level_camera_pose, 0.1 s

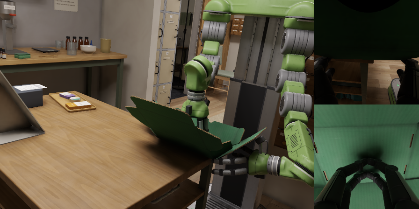R 166 401 912, 5 100 -4, 79 -7 -61, 0, tips 19 -3 145, 18 6 145, -18 4 145, -18 -5 145. L 272 432 857, -79 21 58, 59 0 80, 126, tips 18 86 139, 18 -86 139, -18 -86 139, -18 84 139. Base. Camera 1277, 3 30 96, 100 -9 0
R541600478505600496579493439000t500500500i500500500m500500500r500500500 L568608464421521558559500580126t500500500i500500500m500500500r500500500 B500500500

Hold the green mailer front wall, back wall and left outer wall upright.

R542605479505600497579494439000t500522488i500467480m500469480r500530481 L566607465421520558559500580126t500504498i500497498m500496499r500505498
